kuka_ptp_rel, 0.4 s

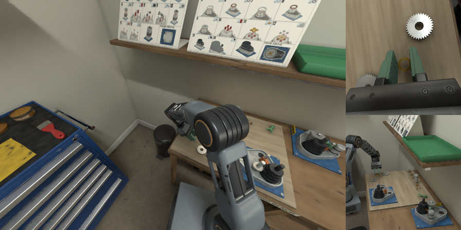R joints -40 33 98 -26 86 -27, 401 177 854, -15 -68 -71, -97 22 -1, 24. Torso joints 379. Base. Camera 17 189 1408, 67 19 -72, 28 -96 0

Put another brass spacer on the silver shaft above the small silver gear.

PTP_REL {A1 6.49, A2 -13.93, A3 14.74, A4 -4.63, A5 -3.05, A6 -4.03}
GRIP(1.2)
